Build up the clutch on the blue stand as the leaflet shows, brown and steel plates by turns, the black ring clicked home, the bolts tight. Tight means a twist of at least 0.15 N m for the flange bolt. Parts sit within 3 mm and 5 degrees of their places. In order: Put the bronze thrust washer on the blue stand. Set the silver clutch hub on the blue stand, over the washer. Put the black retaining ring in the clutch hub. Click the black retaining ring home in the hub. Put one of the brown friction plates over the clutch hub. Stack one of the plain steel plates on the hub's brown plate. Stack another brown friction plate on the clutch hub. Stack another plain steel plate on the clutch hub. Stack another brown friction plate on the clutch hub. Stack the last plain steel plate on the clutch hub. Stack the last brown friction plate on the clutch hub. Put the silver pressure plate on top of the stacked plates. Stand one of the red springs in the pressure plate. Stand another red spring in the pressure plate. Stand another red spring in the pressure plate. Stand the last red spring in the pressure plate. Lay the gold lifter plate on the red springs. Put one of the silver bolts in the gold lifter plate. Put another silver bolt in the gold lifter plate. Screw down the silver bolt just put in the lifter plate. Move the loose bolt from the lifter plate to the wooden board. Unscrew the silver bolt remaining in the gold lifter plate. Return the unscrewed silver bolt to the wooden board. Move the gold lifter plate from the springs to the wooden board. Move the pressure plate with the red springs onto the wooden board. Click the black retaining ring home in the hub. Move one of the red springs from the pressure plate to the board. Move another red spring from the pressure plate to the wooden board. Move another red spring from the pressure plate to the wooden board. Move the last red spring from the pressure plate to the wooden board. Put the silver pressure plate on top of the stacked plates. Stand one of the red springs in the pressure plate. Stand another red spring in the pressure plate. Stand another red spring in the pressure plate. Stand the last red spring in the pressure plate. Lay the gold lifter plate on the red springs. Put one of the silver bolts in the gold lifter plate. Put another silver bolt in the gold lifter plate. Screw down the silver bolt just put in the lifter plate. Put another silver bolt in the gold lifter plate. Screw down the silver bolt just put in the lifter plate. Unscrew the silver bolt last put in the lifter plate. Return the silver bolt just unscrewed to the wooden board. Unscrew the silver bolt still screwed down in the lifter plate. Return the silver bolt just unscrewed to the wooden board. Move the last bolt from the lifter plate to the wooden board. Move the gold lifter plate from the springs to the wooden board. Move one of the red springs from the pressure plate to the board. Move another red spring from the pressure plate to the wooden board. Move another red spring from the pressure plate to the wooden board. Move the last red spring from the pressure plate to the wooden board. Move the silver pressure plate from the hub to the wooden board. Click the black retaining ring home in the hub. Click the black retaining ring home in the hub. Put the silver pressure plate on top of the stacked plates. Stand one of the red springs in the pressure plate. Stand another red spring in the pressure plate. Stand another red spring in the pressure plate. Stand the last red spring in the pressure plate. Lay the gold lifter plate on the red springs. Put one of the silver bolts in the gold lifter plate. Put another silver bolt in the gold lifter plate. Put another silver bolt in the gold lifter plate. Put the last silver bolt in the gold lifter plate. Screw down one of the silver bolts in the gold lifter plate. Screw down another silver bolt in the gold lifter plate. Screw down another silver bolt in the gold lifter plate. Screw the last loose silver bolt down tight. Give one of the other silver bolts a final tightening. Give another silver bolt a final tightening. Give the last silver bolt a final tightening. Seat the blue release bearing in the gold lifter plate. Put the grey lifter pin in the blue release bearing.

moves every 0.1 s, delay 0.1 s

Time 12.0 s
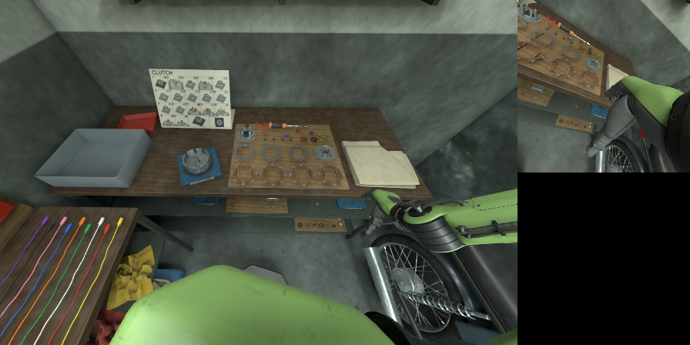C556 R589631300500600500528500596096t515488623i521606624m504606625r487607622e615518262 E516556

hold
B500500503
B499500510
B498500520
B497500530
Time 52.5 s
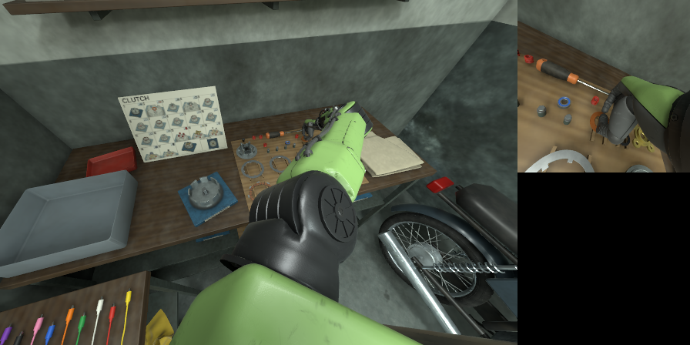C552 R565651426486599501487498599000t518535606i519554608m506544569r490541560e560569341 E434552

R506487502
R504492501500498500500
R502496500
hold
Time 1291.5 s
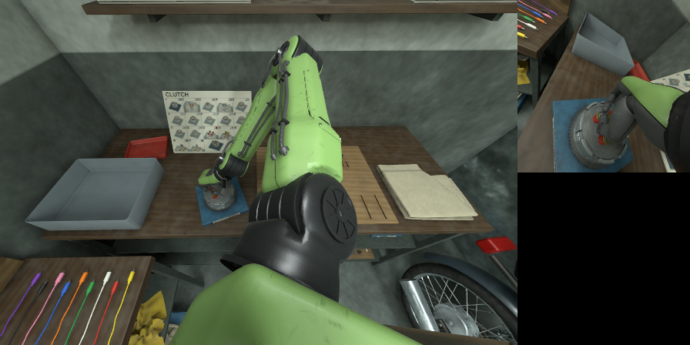C552 R460644336500600499405501533000t517535606i519556608m506544566r490541558e524541355 E434552

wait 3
Ri500497499m500500501r500500501
Rt500499500i500503500m500500502r500500502
Rt500497500i500505500m500500503r500499503
Rm500500503
Rt501498500m500500503r500499502
Rr500500502
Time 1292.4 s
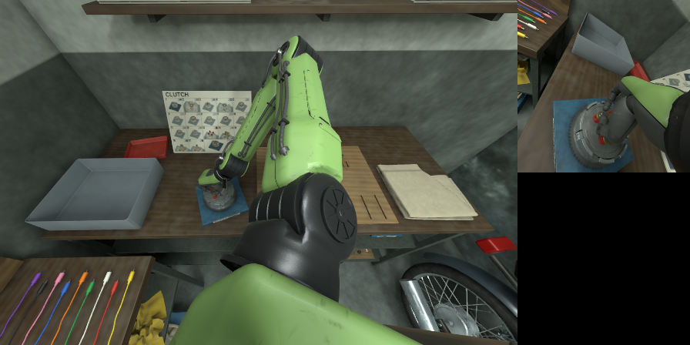C552 R460644336500600499405501532004t517533606i519560608m506544567r490541560e524541355 E434552

Ri499500500m500500502
Rt501501500i500497500
Rt500504499i500494499r500500501
Rt500507498i501491498m500500501
Rr500500501
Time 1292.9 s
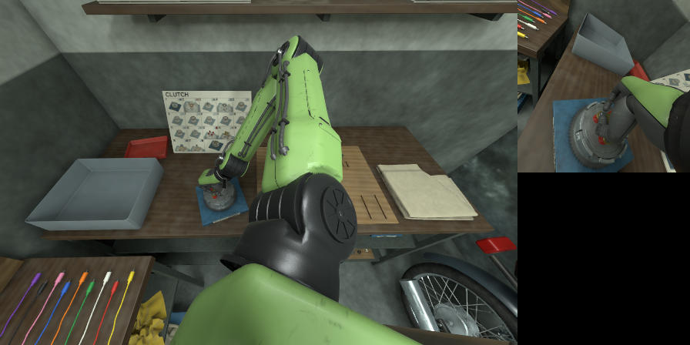C552 R460644336500600499405501533002t519534606i518558608m506544569r490541562e524541355 E434552

Rt499505499i501494498
Rt498505498r500500501
Rt498506498i502494497m500500501
Rt498506497i503494497
Rt498506497
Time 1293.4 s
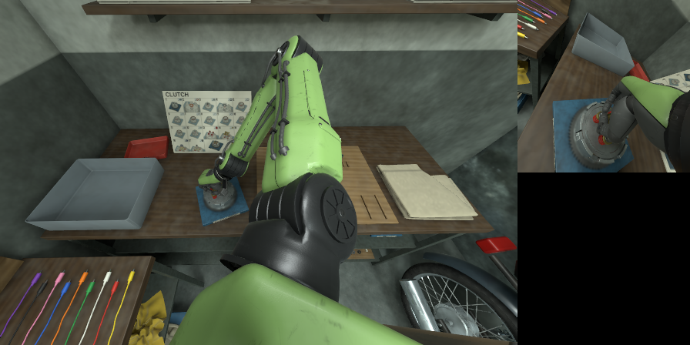C552 R460644336500600499405500532000t517536606i519556609m507544570r490541564e524541355 E434552

Rt497507497i502493497
Rt498507498
Rt498507498
Rt497502500i502498500
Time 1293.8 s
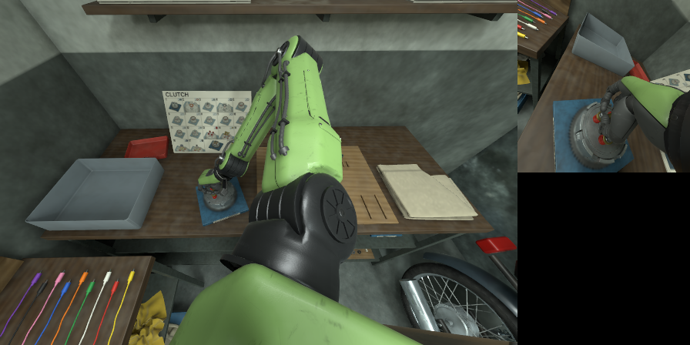C552 R460644336500600499405500533000t513536607i523554609m506544571r490541564e524541355 E434552

Rt496500499i504501500
Rt495498499i504503500
Rt498498499i502504500
Rt502497500i497504500
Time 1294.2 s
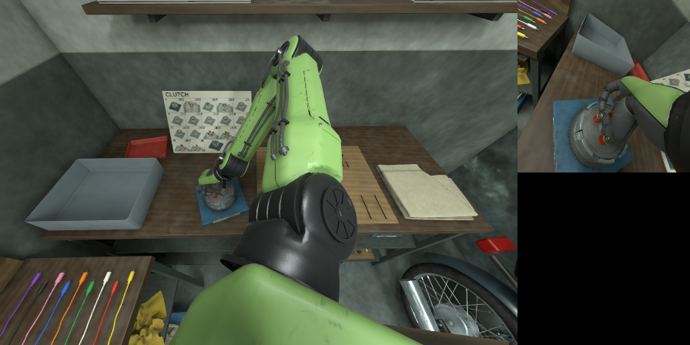C552 R460644336500600499405501532000t510537606i527555609m506544571r490541564e524541355 E434552

Rt507497500i493504500
Rt509497500i491503500
Rt507499500i494500500
Rt503502499i497496499
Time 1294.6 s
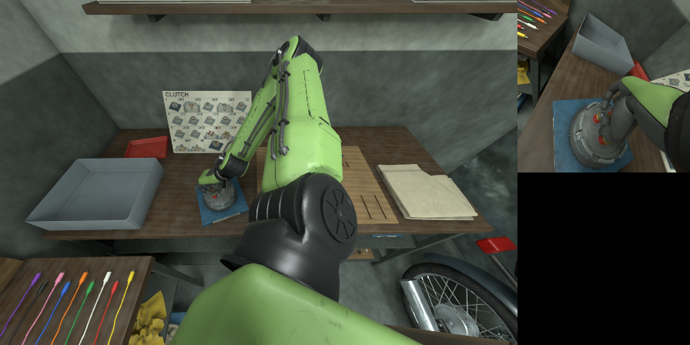C552 R460644336500600499405501533004t515533606i521560609m506544571r490541564e524541355 E434552

Rt501506499i500493498
Rt500507499i501492498
Rt499505499
Rt499505498
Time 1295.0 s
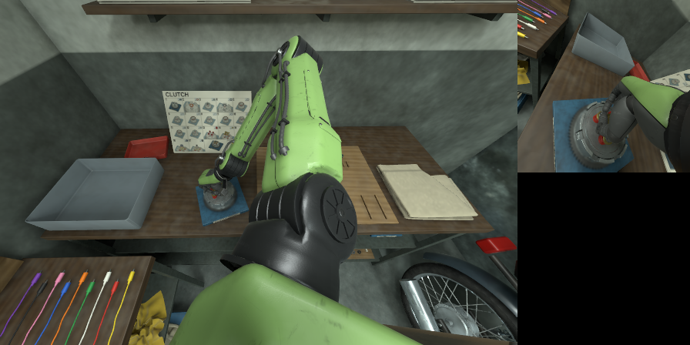C552 R460644336500600499405500533000t518535606i518557609m507544571r490541564e524541355 E434552

Rt498506497i502494497
hold
Rt497507497i503493497
hold
Rt498507498i502493498
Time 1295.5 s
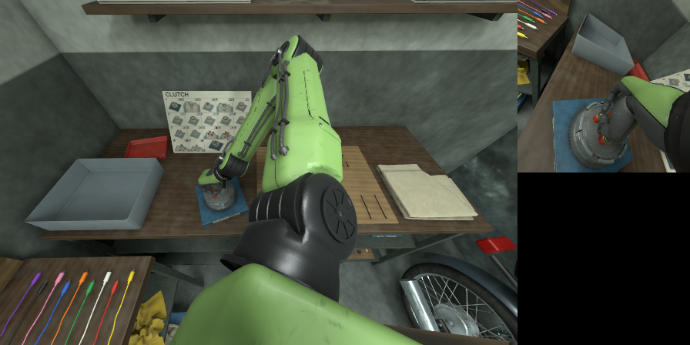C552 R460644336500600499405500533000t516536606i520556609m507544571r490541564e524541355 E434552

Rt499507498i501493497
hold
Rt496501499i502500499
Rt494498499i503503499
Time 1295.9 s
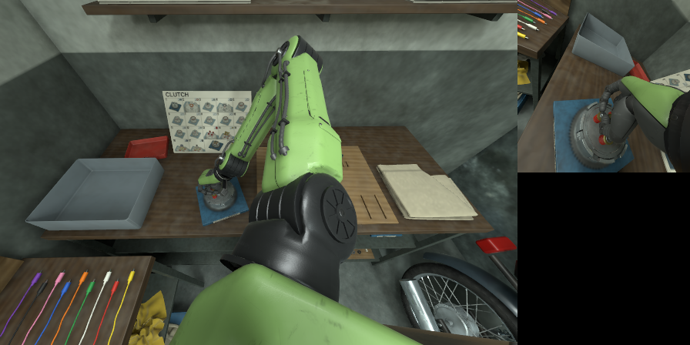C552 R460644336500600499405501533000t513537607i525553609m507544571r490541564e524541355 E434552

Rt496498499
Rt501497500i500505501
Rt505497500i495504500
Rt508497500i491504500
